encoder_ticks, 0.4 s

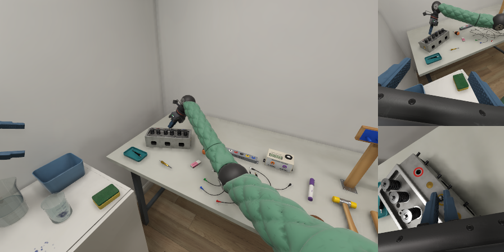R joints 58 5 -16 53 43 -86 -24, 1088 -96 87, 26 48 -84, 65 -73 -22, 11. L joints 15 65 5 116 -67 62 -58, 687 417 329, 45 -81 -39, -88 -33 -33, 110. Torso joints 672. Camera 152 -13 636, 84 -18 -51, -21 -98 1
2705,2105,1861,2651,2538,1069,1773,11,2214,2784,2101,3370,1286,2748,1390,110,672

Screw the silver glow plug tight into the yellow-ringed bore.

2682,2100,1837,2716,2418,1083,1993,0,2215,2784,2100,3370,1286,2748,1391,110,672
